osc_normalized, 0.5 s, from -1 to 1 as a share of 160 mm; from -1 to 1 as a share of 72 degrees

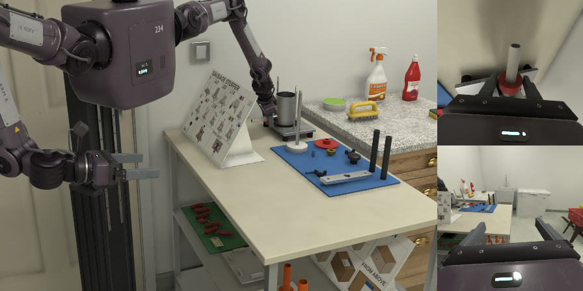R 339 -282 336, 54 83 -14, 84 -53 12, 110. L 96 792 70, -10 49 -87, -75 54 39, 56. Base. Camera 1037 -1069 821, -50 78 -39, 84 54 0

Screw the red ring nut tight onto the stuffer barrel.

[0.003, 0.000, -0.001, 0.000, 0.000, 0.000, -1.00, 0.002, 0.001, 0.005, -0.183, -0.258, -0.003, -0.02, 0.000, 0.000, 0.000]
